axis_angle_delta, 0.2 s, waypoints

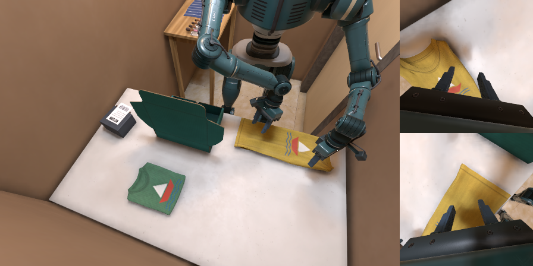R 391 39 99, 30 -13 -94, -74 -66 -14, 54. L 503 278 93, 18 -2 -98, 67 -73 14, 54. Base. Camera 878 -81 832, -47 -16 -87, -24 97 -4

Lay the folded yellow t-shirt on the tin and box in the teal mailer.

right position: -1.4 0.9 -0.2; rotation: -0.15 -0.23 0.96 7.2
left position: -0.2 -0.9 -0.3; rotation: 0.18 0.00 -0.98 6.1
base: 0.0 0.0 0.0
